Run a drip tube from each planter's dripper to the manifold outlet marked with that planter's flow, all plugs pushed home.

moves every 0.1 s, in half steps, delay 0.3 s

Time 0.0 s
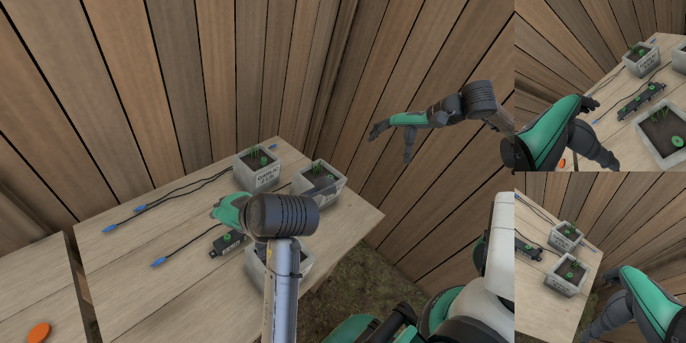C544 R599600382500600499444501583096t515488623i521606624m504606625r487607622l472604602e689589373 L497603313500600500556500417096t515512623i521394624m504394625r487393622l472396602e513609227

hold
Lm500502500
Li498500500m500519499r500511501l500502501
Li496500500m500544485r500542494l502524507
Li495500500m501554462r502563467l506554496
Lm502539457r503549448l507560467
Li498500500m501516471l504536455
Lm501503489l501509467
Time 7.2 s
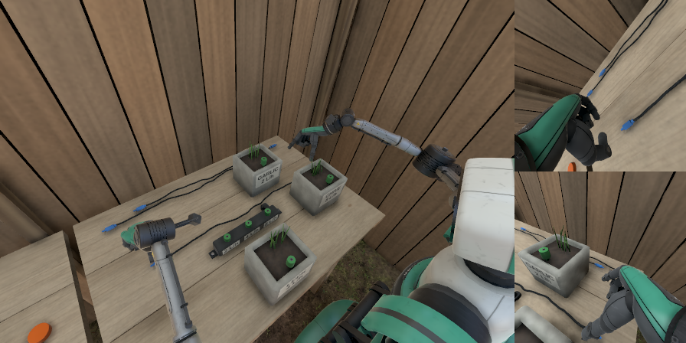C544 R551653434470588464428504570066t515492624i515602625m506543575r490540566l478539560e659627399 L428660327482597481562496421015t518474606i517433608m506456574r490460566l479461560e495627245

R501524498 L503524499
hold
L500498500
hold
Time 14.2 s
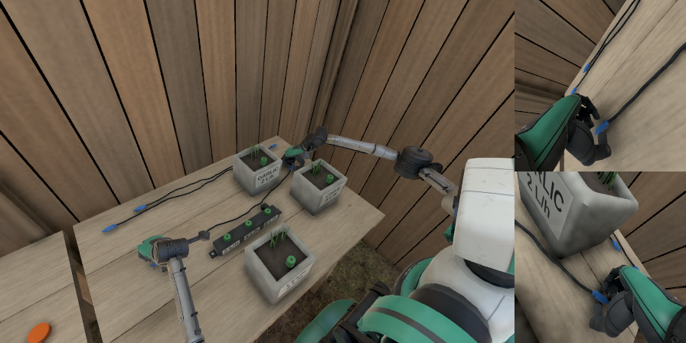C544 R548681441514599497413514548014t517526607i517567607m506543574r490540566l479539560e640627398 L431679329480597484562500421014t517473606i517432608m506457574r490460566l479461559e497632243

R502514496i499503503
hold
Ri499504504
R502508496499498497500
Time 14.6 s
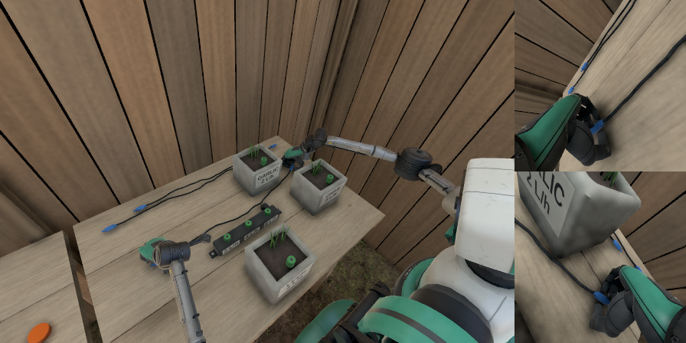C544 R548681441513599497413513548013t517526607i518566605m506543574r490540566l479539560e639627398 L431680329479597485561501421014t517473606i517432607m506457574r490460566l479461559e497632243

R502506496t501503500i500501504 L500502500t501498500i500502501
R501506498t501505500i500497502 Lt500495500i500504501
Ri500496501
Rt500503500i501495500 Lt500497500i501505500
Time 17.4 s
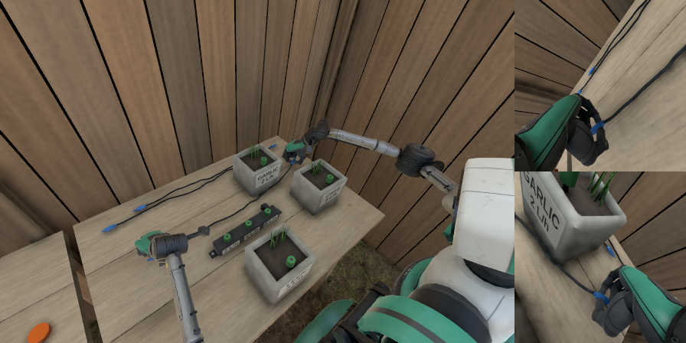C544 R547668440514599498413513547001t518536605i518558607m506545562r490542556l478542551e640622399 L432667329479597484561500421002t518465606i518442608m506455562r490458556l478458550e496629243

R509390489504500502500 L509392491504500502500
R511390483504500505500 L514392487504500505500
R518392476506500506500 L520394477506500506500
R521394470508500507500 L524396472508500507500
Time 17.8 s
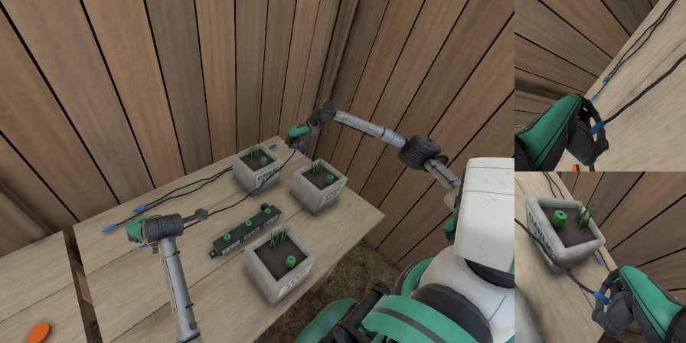C544 R548645439513599499413512547001t518536605i518558607m506545562r490543556l478542551e640612399 L433645328478597486561502421002t518466606i518442607m506455562r490457556l478458550e495624244

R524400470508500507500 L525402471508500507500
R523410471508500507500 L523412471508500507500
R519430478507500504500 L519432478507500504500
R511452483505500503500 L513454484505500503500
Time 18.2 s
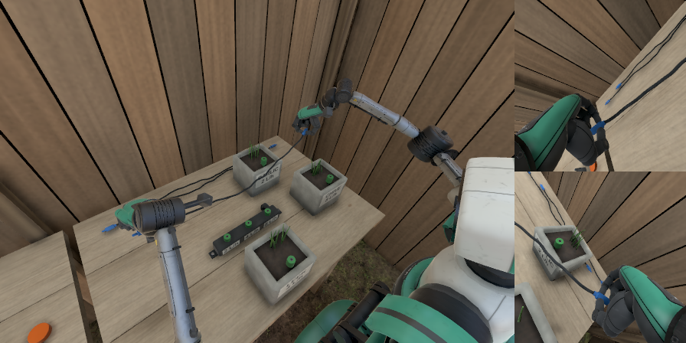C544 R552620433507600505412504548001t518536605i518558608m506545562r490543556l478542551e644604398 L438620322473596492561511421002t518466606i518442607m506455562r490457556l478458550e496619241

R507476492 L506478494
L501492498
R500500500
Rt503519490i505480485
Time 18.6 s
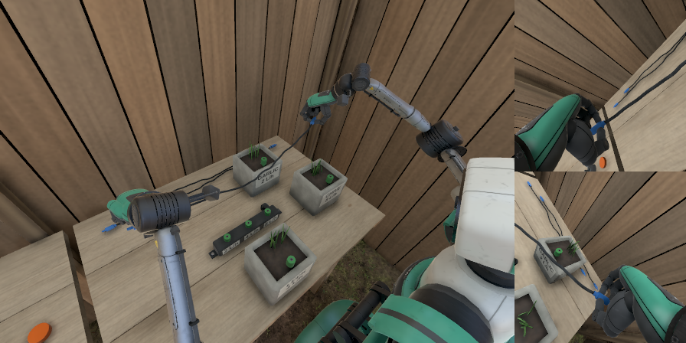C544 R555611430505599509412500548001t518536605i518558608m506545562r490543556l478542551e647600398 L440611320471596495560515422002t518466606i518442607m506455562r490457556l478458550e496617239

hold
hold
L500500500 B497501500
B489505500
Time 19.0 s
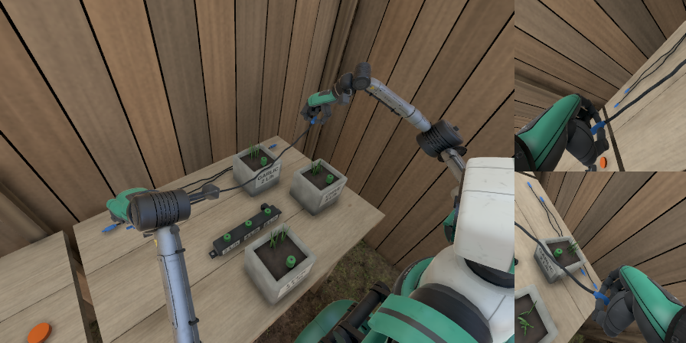C544 R555611430505600508412501548001t518536606i518558607m506545562r490543556l478542551e647600398 L440611320471596495560515422002t518466606i518442607m506455562r490457556l478458550e496617239

B476511500
B464517500
B456521501
B452522501
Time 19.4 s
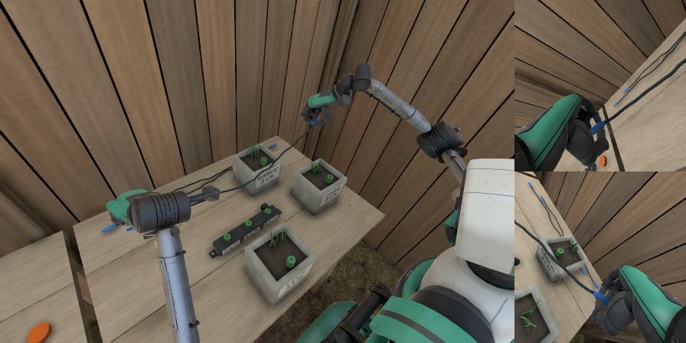C544 R556613424505600508412501548001t518536606i518558607m506545562r490543556l478542551e648600393 L442612314471596494560514422002t518466606i518442607m506455562r490457556l478458550e497617234

B454521501
B461518500
B471514500
B483508500
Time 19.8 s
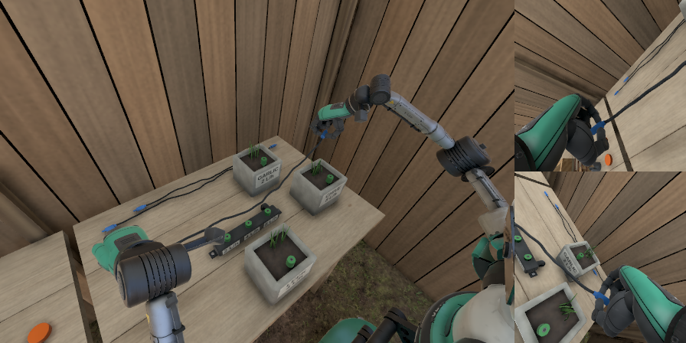C544 R561611400505599509412500547001t518536606i518558607m506545562r490543556l478542551e653600371 L447611289471596496561515422002t518466606i518442607m506455562r490457556l478458550e502617212

hold
hold
hold
Rt502518490i505480484
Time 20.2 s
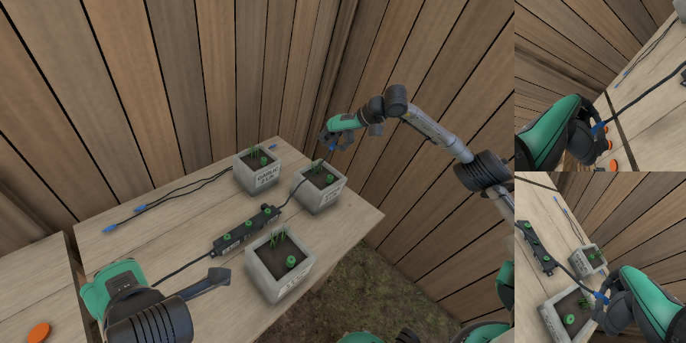C544 R563611393505599509412500548001t518536606i518558607m506545562r490543556l478542551e655600362 L448611282471596496561515422002t518466606i518442607m506455562r490457556l478458550e504617203

R501494494
hold
hold
hold
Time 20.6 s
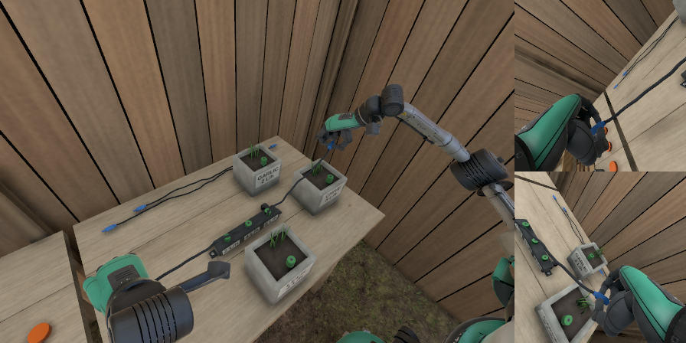C544 R562611394505600508412501548001t518536606i518558607m506545562r490543556l478542551e655600363 L448611284471596495561514422002t518466606i518442607m506455562r490457556l478458550e504617203

hold
hold
hold
hold
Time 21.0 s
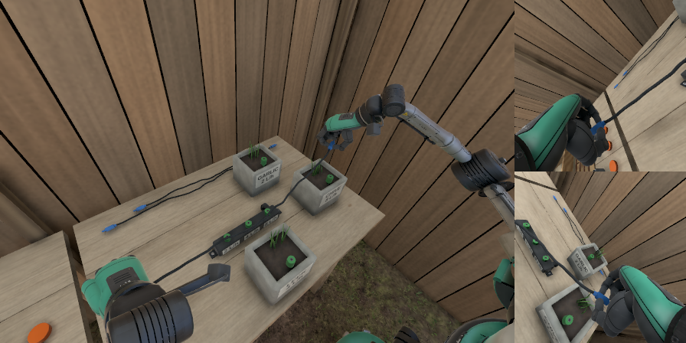C544 R562611394505600508412501547001t518536606i518558607m506545562r490543556l478542551e655600363 L448611284471596495561514422002t518466606i518442607m506455562r490457556l478458550e504617203

R491500509499504506500 L503500511505498496500
R480502516496510511500 L505502523510496494500
R466506525493516517500 L507504533515494490500
R458506531492520523500 L508506543519494486500
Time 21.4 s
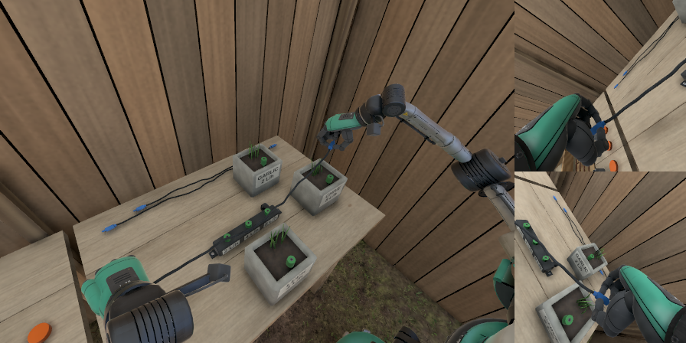C544 R561611395502600508413498549001t518536606i518558607m506545562r490543556l478542551e655600363 L449611285473596497562515423002t518466606i518442607m506455562r490457556l478458550e504617204

R453506536492522527500 L510506549522492485500
R452506537494522528500 L511506550522492485500
R454508534494524528500 L511506550522492485500
R455506532491524529500 L514508549523492483500
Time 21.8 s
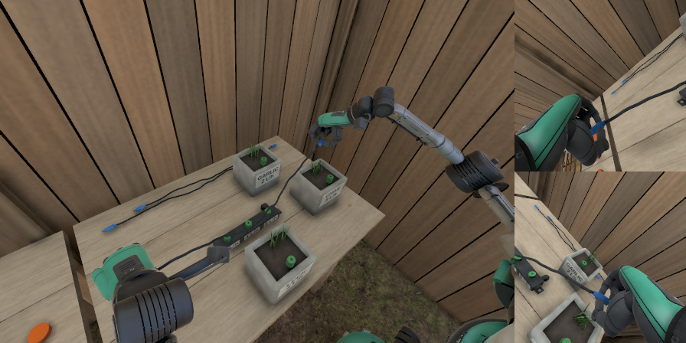C544 R551613402486599502423488562001t518536606i518558607m506545562r490543556l478542551e651602362 L451613295483598510568519429002t518466606i518442607m506455562r490457556l478458550e503618208

R455506528491524529500 L516510545523492483500
R460504523494524528500 L517512544525492484500
R465504517494522528500t501518491i505479483 L521514541525490484500
R469506515491522529500 L523516540523490483500
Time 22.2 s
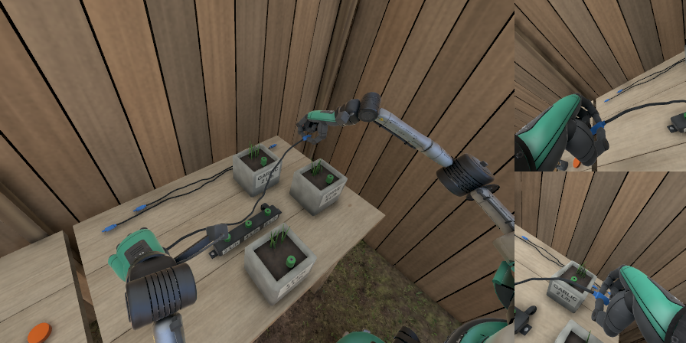C544 R541614409468595500437479575001t518536606i518558607m506545562r490543556l478542551e646606362 L454614305493597523573521435002t518466606i518442607m506455562r490457556l478458550e502621213

R471504511491524529500 L524518539522492485500
R473504508492524527500 L525520537522492485500
R474504502492524527500 L527520533523492483500
R478504499492524527500 L528522532523492483500e504514489
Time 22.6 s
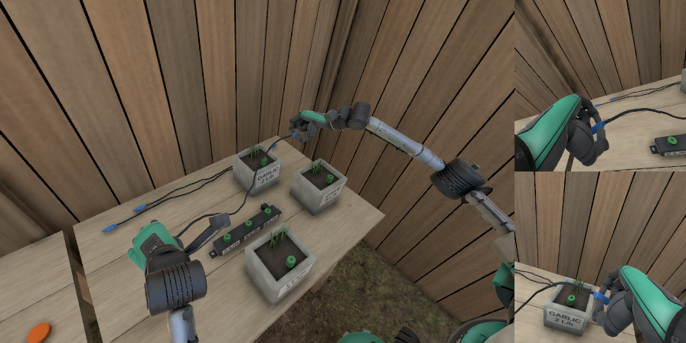C544 R533615412447585503459472587001t518535606i519557607m506545562r490543556l478542551e644609362 L460618316504591542581522446002t518466606i518442607m506455562r490457556l478458550e503625213

R479502497492524527500 L527522529523492483500e504512484
R481502497491524529500 L530524528524492486500
R482504495491524529500 L530526528522492485500
R483502493491524529500 L530524528523492483500
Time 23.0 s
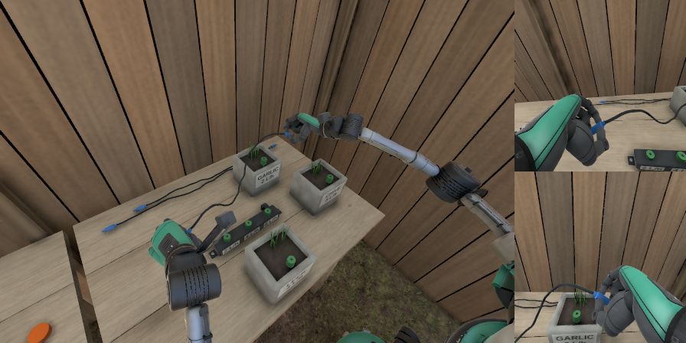C544 R527616413432573509481471594001t518535606i519557607m506545562r490543556l478542551e643613362 L466623323512581557587519455002t518466606i518442607m506455562r490457556l478458550e503628211

R484504491492522527500 L532524529523492483500
R482504490492522527500 L533526527522492485500
R482502492491524529500 L530526528522492485500
R482504492491524529500 L530526528522492485500
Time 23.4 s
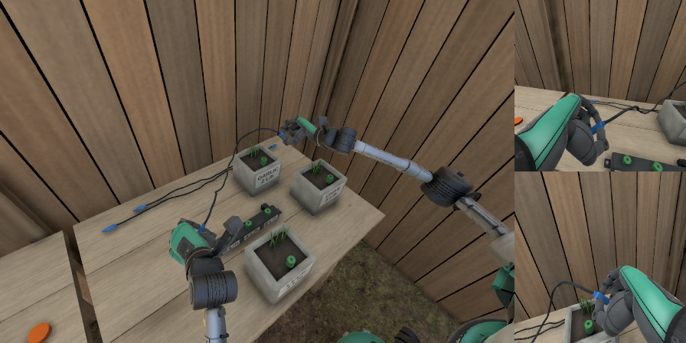C544 R523616412420558517503475597001t518535606i519557607m506545562r490543556l478542551e641618361 L474628330517569571592515463002t518466606i518443607m506455562r490457556l478458550e505632209

R482504492492524527500e475496491 L532526529523492483500
R480506491490524526500e477466492 L534526530523492483500
R479504493491524529500e472452489 L531530531523492483500
R478510495492522527500e466460483 L530534533522492485500
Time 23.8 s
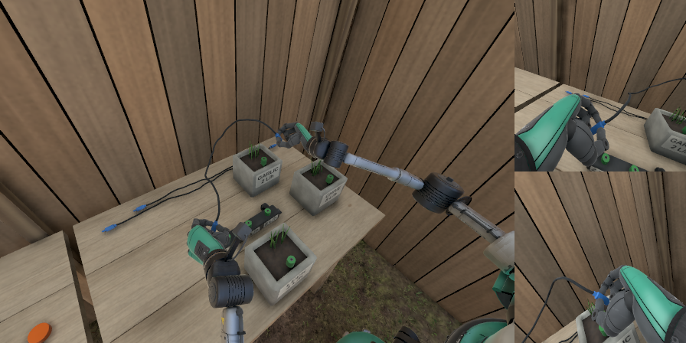C544 R519617410415544527522483596001t518535606i519557607m506545562r490543556l478542551e635621359 L479633336519556581595510470002t518466606i518443607m506455562r490457556l478458550e506638210

R476520503491522525500e458472477 L524544536521492487500
R472534510493518521500e451488473 L515552540518492487500
R472546517495512513500e455504473 L498560538512496491500
R479550522e464512478 L485556531
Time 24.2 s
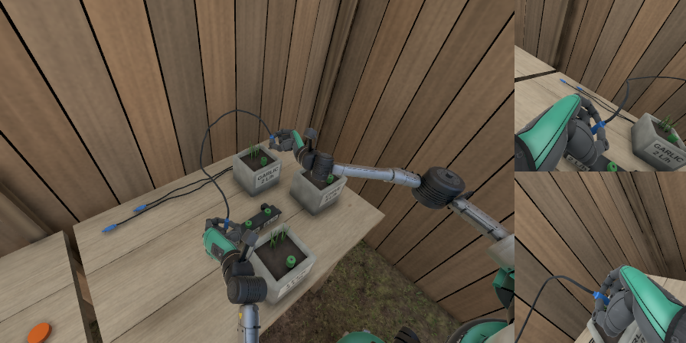C544 R514618410413528540541496591001t518535606i519557607m506545562r490543556l478542551e628612356 L486640344520539590597503477002t518466606i518443607m506455562r490457556l478458550e510648214

R486548517e477512483 L488548518
R493538508e487510491 L496538507t501492497i502510494
R500520500e495504497 L497520501
L500508500
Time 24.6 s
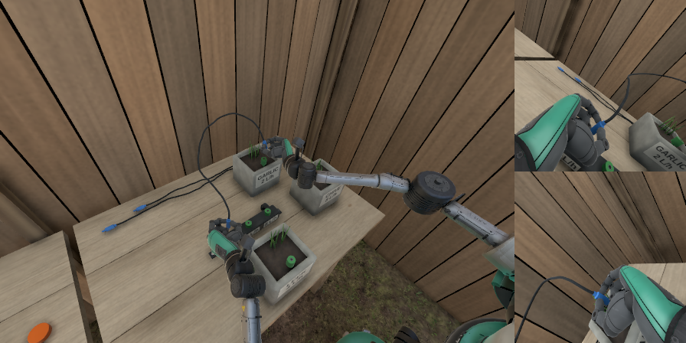C544 R509629415414524544546500589001t518535606i519557607m506545562r490543556l478542551e620614351 L484652351520534592598500479002t518466606i518443607m506455562r490457556l478458550e513656219

Li502509494
L501498498
R500500500t502517492i505479482
hold
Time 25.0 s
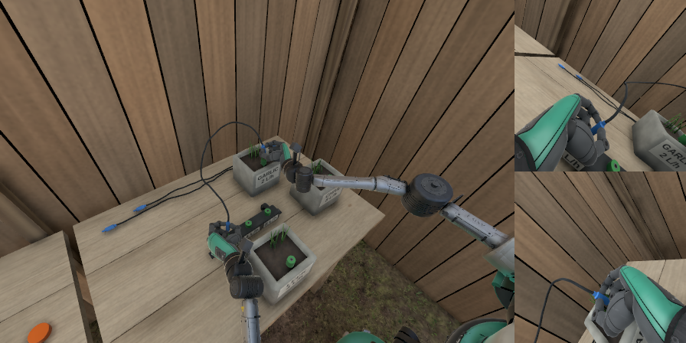C544 R509631415414524544546500589001t518535606i519557607m506545562r490543556l478542551e619615351 L484655351520534592598500479002t518466606i519443607m506455562r490457556l478458550e514657219

hold
hold
R497506501 L499504497499498502500
R494514503 L497510496
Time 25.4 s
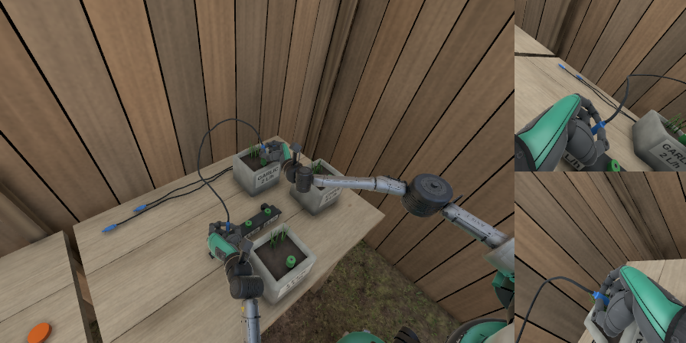C544 R509632415414524544546500589001t518535606i519557607m506545562r490543556l478542551e619615351 L484655351520534592598500479002t518466606i519443607m506455562r490457556l478458550e514657219

R495516504 L499512497
R497514501 L498510499
R500508500
hold
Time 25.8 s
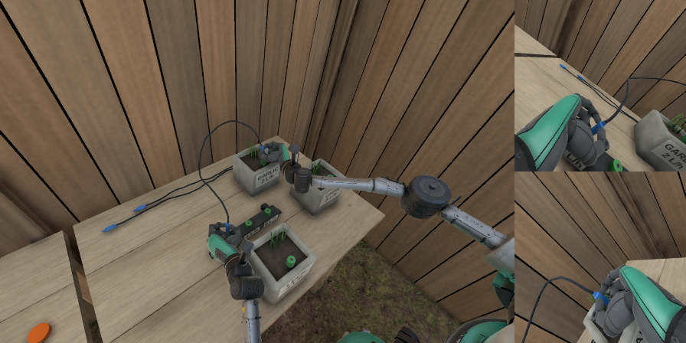C544 R508634416414524544546500589001t518535606i519557607m506545562r490543556l478542551e618616350 L483657350519534592598500480002t518466606i519443607m506455562r490457556l478458550e515658219

L501500498
hold
hold
hold
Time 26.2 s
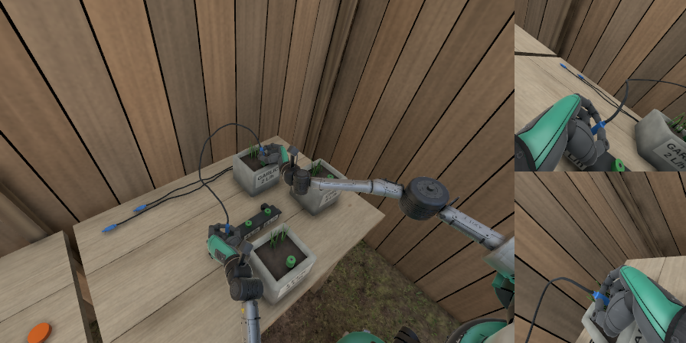C544 R508635416414524544546500589001t518535606i519557607m506545562r490543556l478542551e617617349 L483657350519534592598500480002t518466606i519443607m506455562r490457556l478458550e515658219

hold
hold
Re501490498
L502502501
R500502500 L502506501
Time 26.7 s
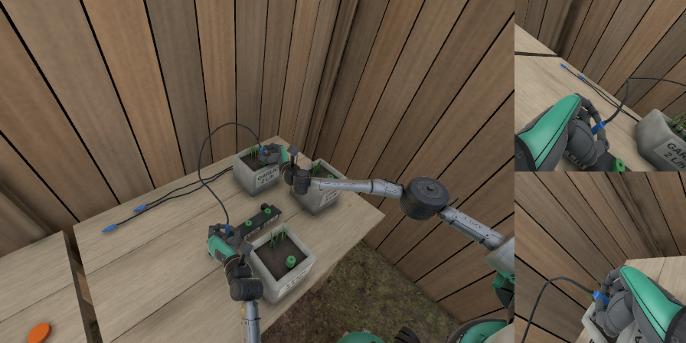C544 R508635416414524544546500589001t518535606i519557607m506545562r490543556l478542551e617617349 L483658350519534592598500480002t518466606i519443607m506455562r490457556l478458550e515658218

R500506500e499494497 L501508498
R500508500e497490496 L500508500
R501506498e499490497 L501508498498500499500
R506504497495500488500e502480501 L499504493487500502500
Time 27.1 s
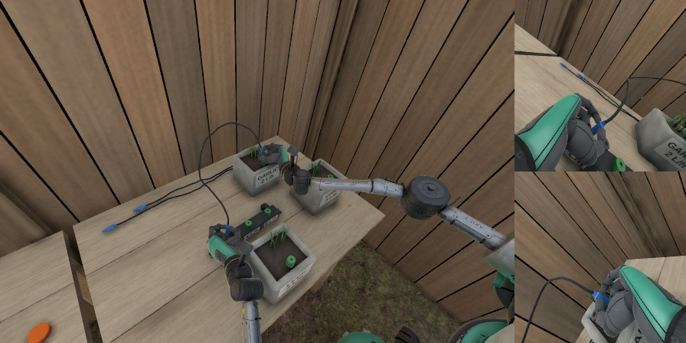C544 R508636416414524544546500589001t518535606i519557607m506545562r490543556l478542551e617615349 L484659350519535592598500480002t518466606i519443607m506455562r490457556l478458550e515659218

R510502494489500478500 L500502488477500504500
R511502492488498475500 L499504486473500503500
R508506490487498477500 L501506487475502504500t500490496i502510494
R504512493492500486500 L502510492485502503500t500488494i502512492e489480499
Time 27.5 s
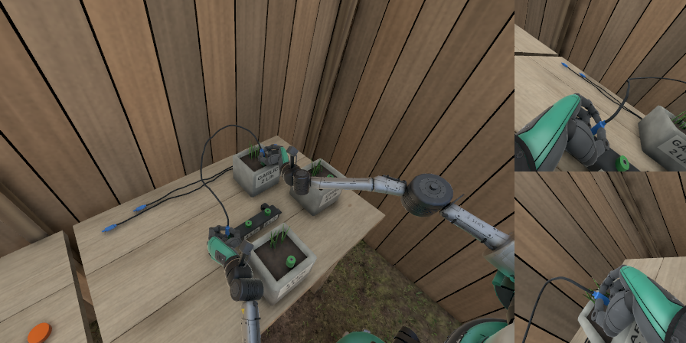C544 R509637416416532543546500589001t518535606i519557607m506545562r490543556l478542551e617611349 L483660349518542589598500480002t518466606i519442607m506455562r490457556l478458550e514656218

R501512498 L502512496t501486493i503514491
R500512500 L501516498t501484492i501516489
R497512501 L500516500t502482491i500517489
R499510502 L500516500t502481489i504520485
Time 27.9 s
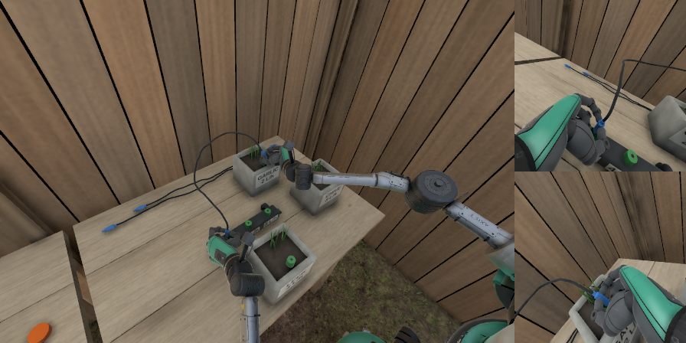C544 R510639414420543541545500589001t519535606i519557607m506545562r490543556l478542551e617610349 L484661347518553583598500479002t518465606i523443607m506455562r490457556l478458550e511652218

Lt502481490
hold
hold
hold
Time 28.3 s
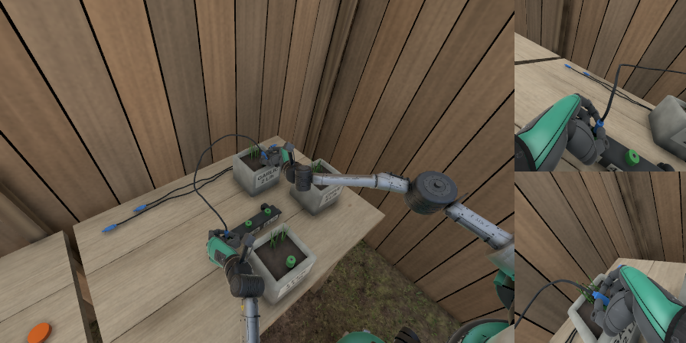C544 R510640414419543541545500589001t519535606i519557607m506545562r490543556l478542551e617610349 L483662347518552583598501479001t519465605i519442608m506455562r490457556l478458550e511652218

hold
hold
R497508501
hold
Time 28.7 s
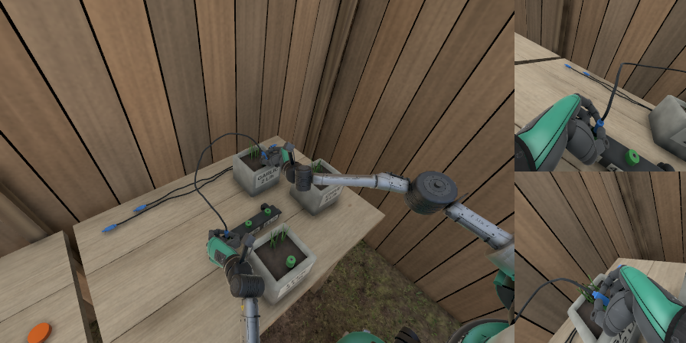C544 R510640414420543541545500589001t519535606i519557607m506545562r490543556l478542551e617610349 L483662347518552583598501479001t519464605i519442608m506455562r490457556l478458550e511652218

hold
Rt499518492i505480482
hold
hold
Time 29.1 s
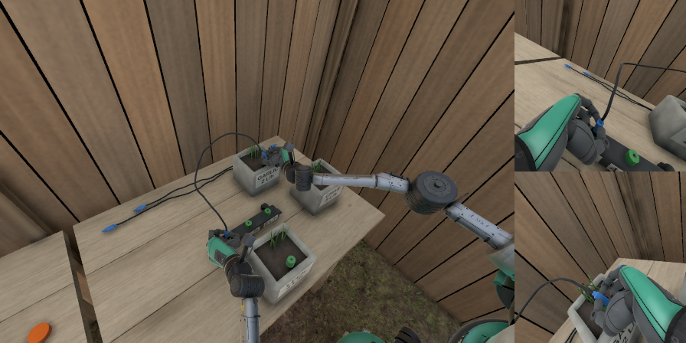C544 R510640414420543541545500589001t519535606i519557607m506545562r490543556l478542551e617610349 L483662347518553583598501479001t519464605i519442608m506455562r490457556l478458550e511652218

hold
hold
R499506502
R499504502
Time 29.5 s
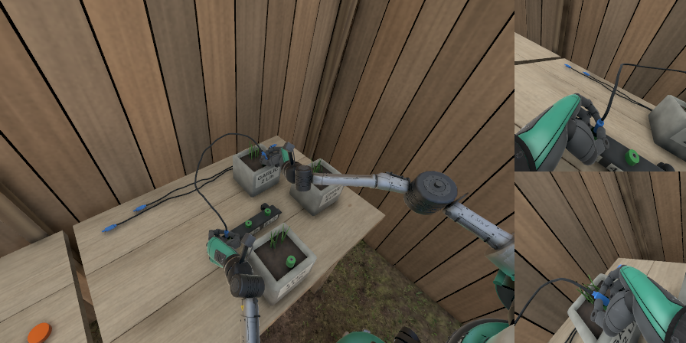C544 R510640414420543541545500589001t519534606i519557607m506545562r490543556l478542551e617610349 L483662347518553583598501479001t519464605i519442608m506455562r490457556l478458550e511652218

R500498500
R500492500
R500484500
R500476500
R500474500
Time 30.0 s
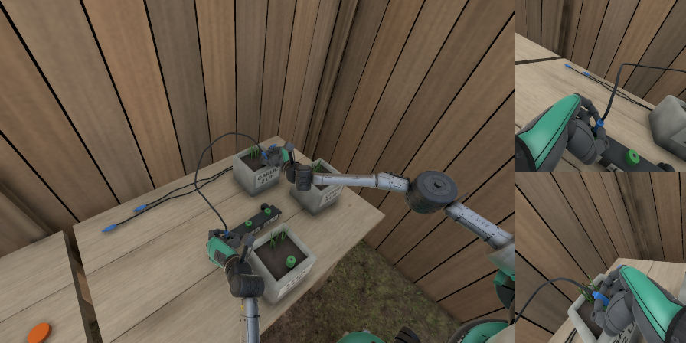C544 R510639414420544540545500589002t518534607i519557607m506545562r490543556l478542551e618610349 L483662347518553583598501479001t519464605i519442608m506455562r490457556l478458550e511652218

R499476502
R499486502
hold
hold
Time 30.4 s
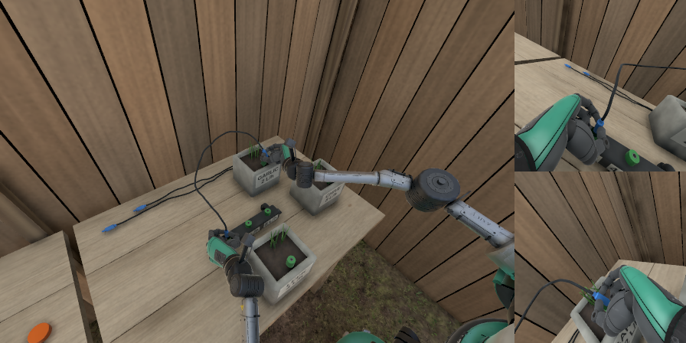C544 R511634414420543541545500589002t518534607i519557607m506545562r490543556l478542551e618607349 L483662347518553583598501479001t519464605i519442608m506455562r490457556l478458550e511652218

Lt501482490i505521484
hold
R498502499
hold
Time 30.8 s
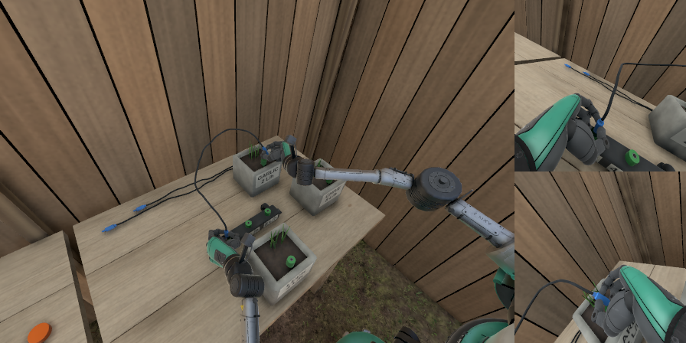C544 R511634414420543541545500589002t518534607i519557607m506545562r490543556l478542551e618607349 L483662347518553583598501479001t519464605i519442608m506455562r490457556l478458550e511652218

R500502500
hold
hold
hold
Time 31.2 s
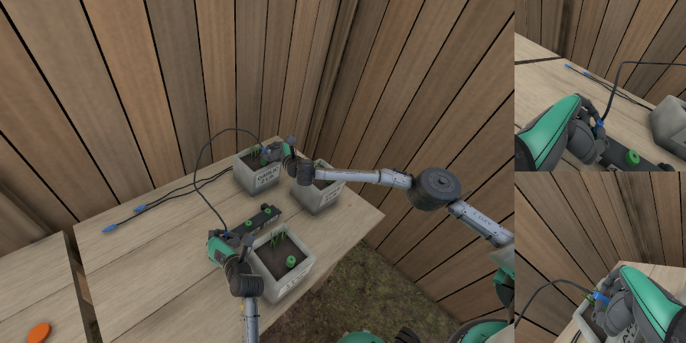C544 R510634414420543541545500589002t518534607i519557607m506545562r490543556l478542551e618607349 L483662347518553583598501479001t519464605i518442608m506455562r490457556l478458550e511652218

L504516500t501480488i506523481
Rt501519490 L504518500t501478487i506524480
L504522500i506525479
L504528500t501477487
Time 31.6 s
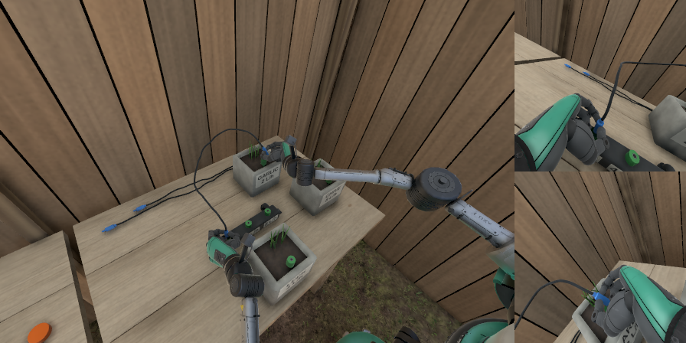C544 R511634414420543541545500589002t517534607i519557607m506545562r490543556l478542551e618607349 L483662347518553583598501479001t519464605i518442608m506455562r490457556l478458550e511652218

L503532499
L501534498t502477484i505524482
hold
hold
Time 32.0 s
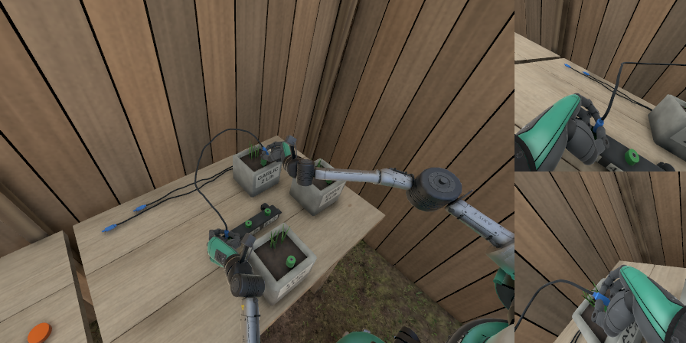C544 R511634414419543541545500589002t517534607i519557607m506545562r490543556l478542551e618607349 L484663348518552583598501479000t519463605i519442607m506455562r490457556l478458550e512653218

L499514497
L499504497
hold
L499504497
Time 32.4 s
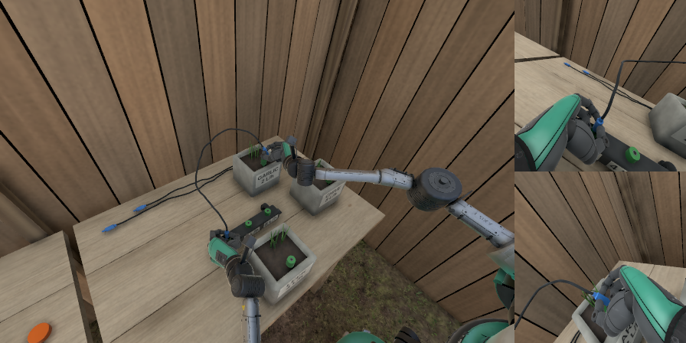C544 R511634414419543541545500589002t517534607i519557607m506545562r490543556l478542551e618607349 L484664348518552583598501478000t519462604i519441607m506455562r490457556l478458550e512653219

hold
hold
hold
hold
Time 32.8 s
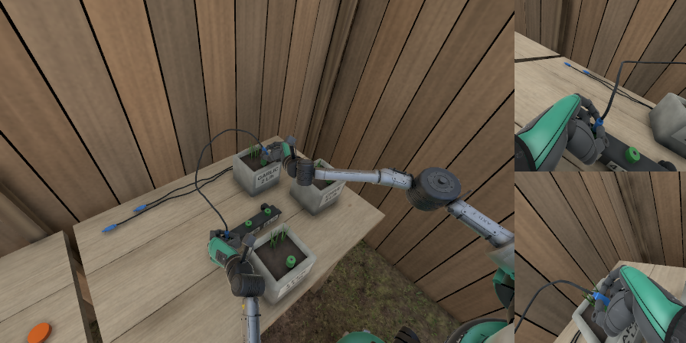C544 R511634414420543541545500589002t517534607i519557607m506545562r490543556l478542551e618607349 L484664348518553583598500479000t519462604i519441608m506455562r490457556l478458550e512653219

hold
hold
R498500499
hold
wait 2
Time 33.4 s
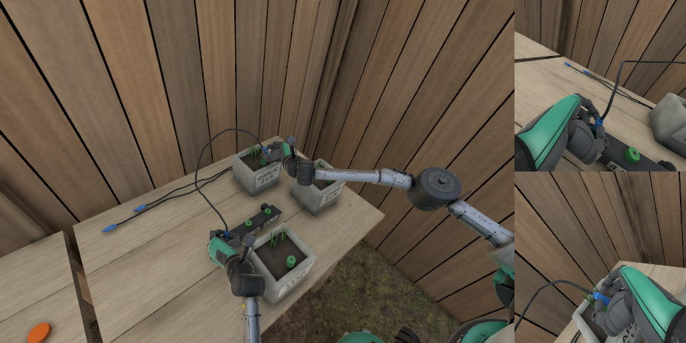C544 R510634414420543541545500589002t517534606i519557607m506545562r490543556l478542551e618607349 L484664348518553583598500479000t519462604i519441608m506455562r490457556l478458550e512653218

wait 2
R497502501505500507500
R494504503507500516500
R491506504510500519500
R490504506512500520500
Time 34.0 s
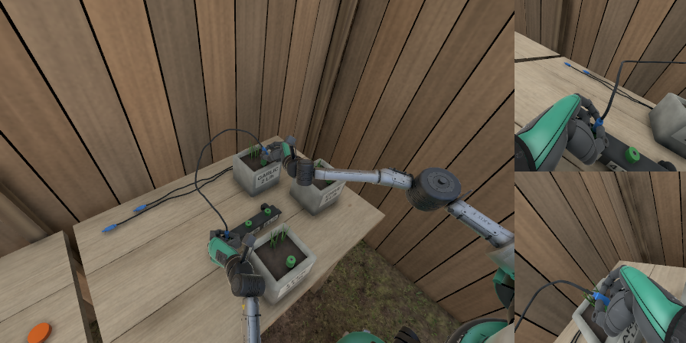C544 R510634414418539542545500589002t517534606i519557607m506545562r490543556l478542551e618608349 L484664348518553583598500479000t519462604i519441608m506455562r490457556l478458550e512653219

R488508505509500516500
R488508505505500512500t502519490i505480483e488510489
R492504502503500506500e491502491
hold
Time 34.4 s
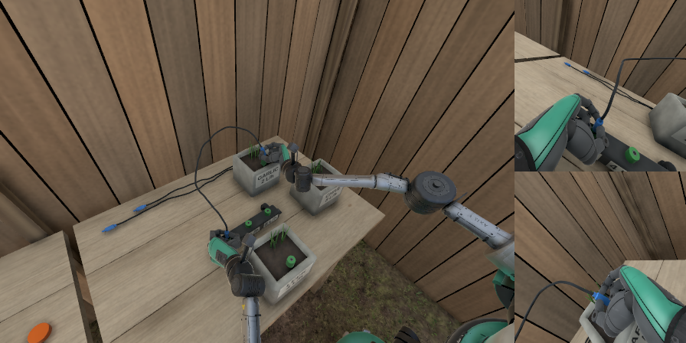C544 R508635416414527544545500589002t517534606i519557607m506545562r490543556l478542551e617612349 L484664348518553583598500479000t519462604i519441608m506455562r490457556l478458550e512653218

hold
hold
hold
hold
